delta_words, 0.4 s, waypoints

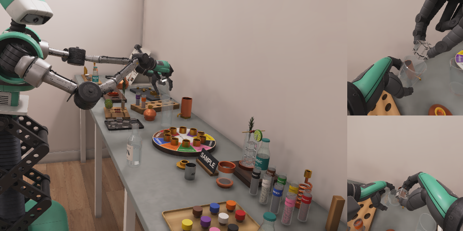R -31 320 1677, 10 77 63, 89 -35 28, 25, tips 15 27 124, 23 68 125, 6 68 125, -10 43 56, -22 41 51. L -23 414 1753, 38 89 -25, -91 32 -25, 53, tips 15 -13 124, 23 -81 125, 6 -81 126, -10 -43 56, -22 -42 51. Base. Camera 568, 2 30 95, 100 -7 0

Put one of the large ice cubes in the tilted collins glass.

R down 15 away 15 tipnear 1 cw 1 tipright 1 close 14t501513497i499494499m500494498r500500500l500500500 L up 1 tipaway 0 close 15t502468493i500515498m500515497r500500501l500500500 B500500500
